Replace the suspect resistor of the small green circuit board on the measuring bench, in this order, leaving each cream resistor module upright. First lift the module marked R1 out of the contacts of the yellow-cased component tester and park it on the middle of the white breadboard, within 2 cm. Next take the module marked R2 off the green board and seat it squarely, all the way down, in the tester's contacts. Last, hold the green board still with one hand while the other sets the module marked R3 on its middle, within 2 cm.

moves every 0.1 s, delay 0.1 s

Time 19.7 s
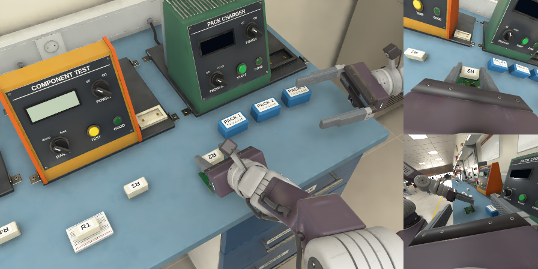C551 R562664399404507472472496596110e626620368 L504687385462559572587495550050e542607289

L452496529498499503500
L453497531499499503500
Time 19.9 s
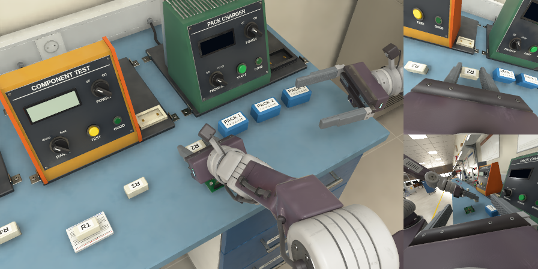C551 R561664399404507472472497596110e626620368 L494686392461559570586497550050e538608295

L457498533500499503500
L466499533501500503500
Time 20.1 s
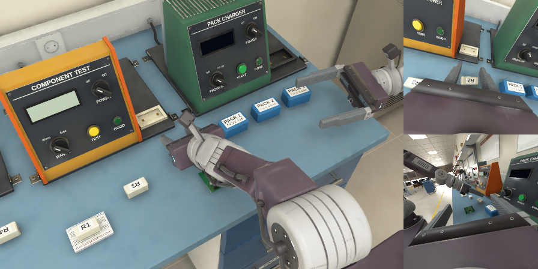C551 R561664399404507472472497596110e626620368 L484686399460559570586499550050e534611303

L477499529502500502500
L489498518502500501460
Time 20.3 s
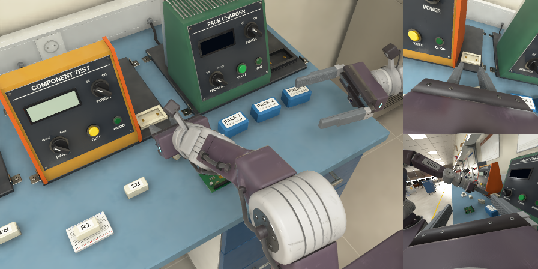C551 R561664399404507472472497596110e626620368 L479687405460558570587500550039e530614308

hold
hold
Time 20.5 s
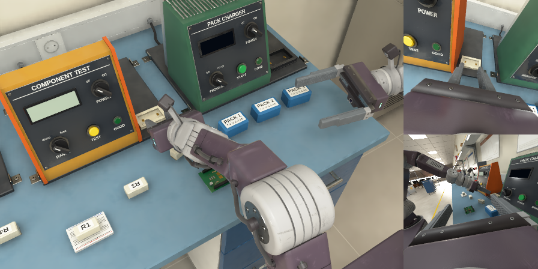C551 R561664399404507472472497596110e626620368 L478687407459558571587499550039e530615309

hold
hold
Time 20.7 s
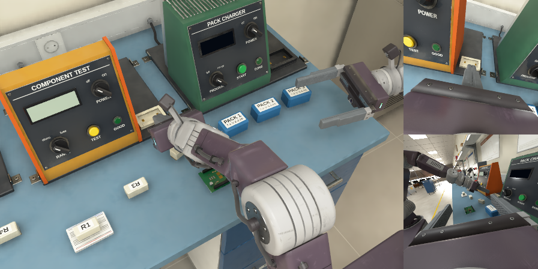C551 R561664399404507472472496596110e626620368 L478686407459557571586499550000e530615309

L508500491502495500540
L517501482503489501540
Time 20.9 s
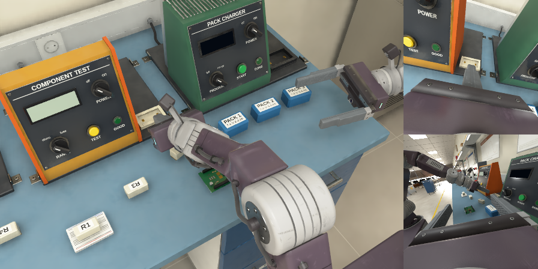C551 R561664399404507472472497596110e626620368 L479686406457557570585499552000e531614308

L523501477503486502540
L524503475502484502540
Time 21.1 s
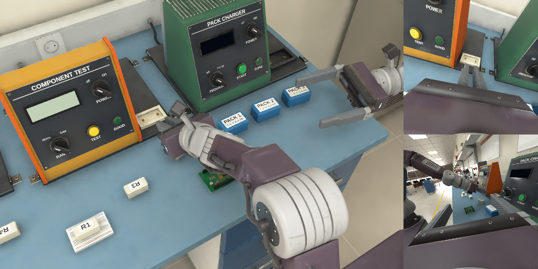C551 R561664399404507472472496596110e626620368 L484686401450554567580498561040e535612306

L521503476501485502530
L517503480500488502500
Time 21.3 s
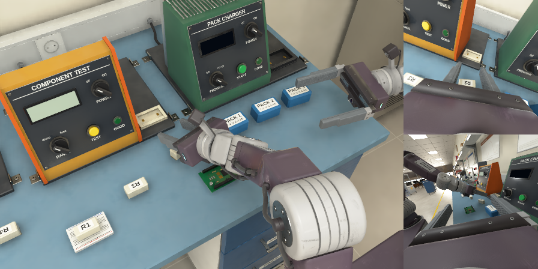C551 R561664399404507472472497596110e626620368 L489687396442553562572499569070e539611305

L510502488499493501500
L503502495499497500500
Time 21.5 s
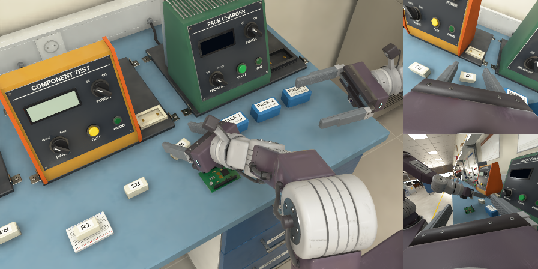C551 R561664399404507472472497596110e626620368 L491687394438552558568500573070e541611305

hold
hold
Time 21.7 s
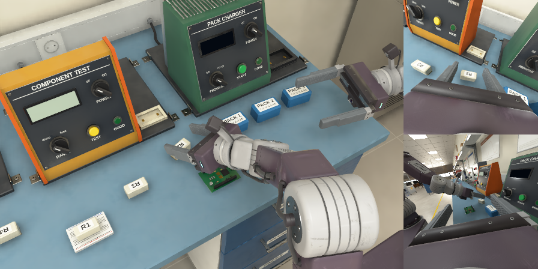C551 R561664399404507472472497596110e626620368 L491688394437552558568500573070e541611305

hold
L497509502499499498500
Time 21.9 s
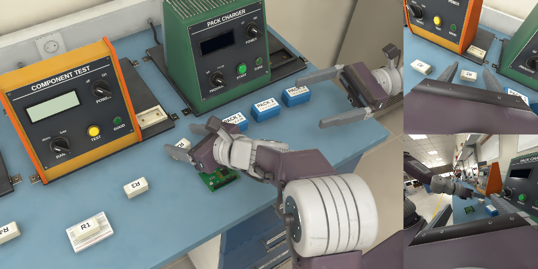C551 R561664399404507472472497596110e626620368 L491688394437553558568500573070e541611305

L494519504497499497500
L495522504497500497500
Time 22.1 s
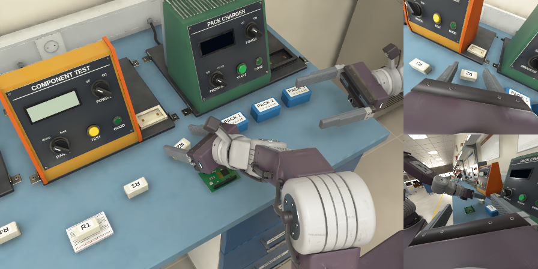C551 R561664399404507472472497596110e626620368 L490692395438555556567500574070e540613309

L498517502
L499509499499500499500
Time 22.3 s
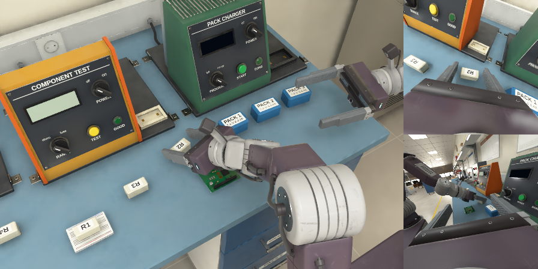C551 R561664399404507472472497596110e626620368 L489695395439557555567500574070e539614310

hold
L500499499
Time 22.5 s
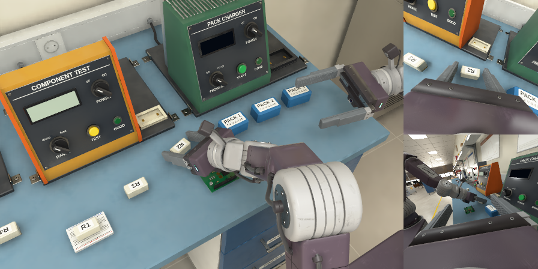C551 R561664399404507472472497596110e626620368 L489697395439557555567500574070e539614312

hold
hold
L500499499501500500460
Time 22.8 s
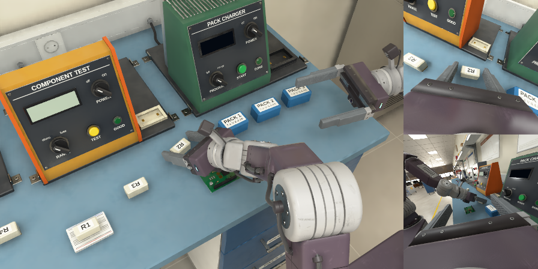C551 R561664399404507472472497596110e626620368 L489697395439558555567500574070e539614312

L500499499501500500460
L500499499500500500460
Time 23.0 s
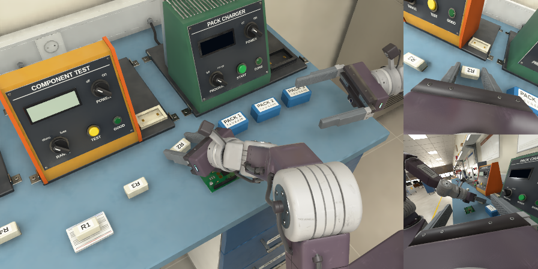C551 R561664399404507472472497596110e626620368 L489697395439557555567500574049e539614312

L500499499500500500490
L499493499501500501490
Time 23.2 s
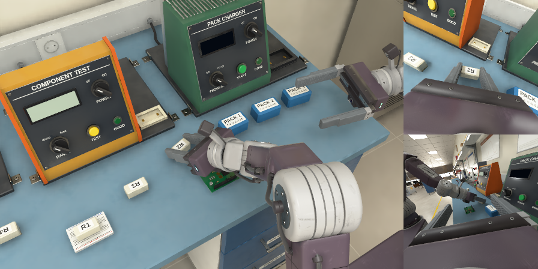C551 R561664399404507472472497596110e626620368 L489697395439557555567500574049e539614312

L498481500502500502490
L496476501502503501500
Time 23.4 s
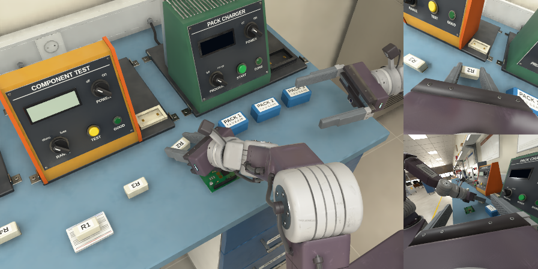C551 R561664399404507472472497596110e626620368 L489694396439556556567500574049e539614310

L494480502500508500500
L492486503499512499500
